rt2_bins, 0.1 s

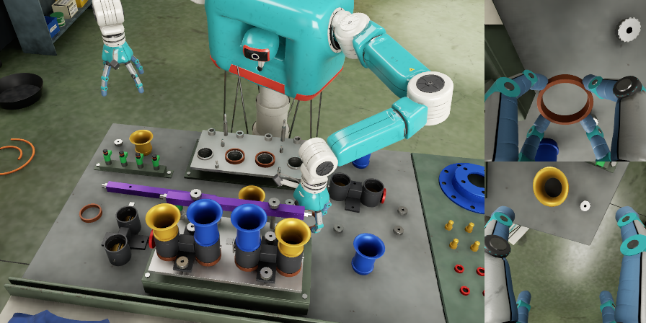R 450 -248 220, 1 0 -100, 2 -100 0, 126, tips 0 -73 123, 72 0 123, 0 72 123, -72 0 123. L 455 401 64, -1 0 -100, -53 -85 1, 53, tips 0 33 122, 33 0 122, 0 -33 123, -33 0 123. Base. Camera 1107 670 916, -58 -43 -69, -59 80 0

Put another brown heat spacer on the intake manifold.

0 128 128 128 128 128 128 0 128 128 128 128 128 128 128 128 128 128 128 128 128 127 145 128 128 128 178 128 128 128 128 128 128 128 128 128 128 128 128 128 128 128
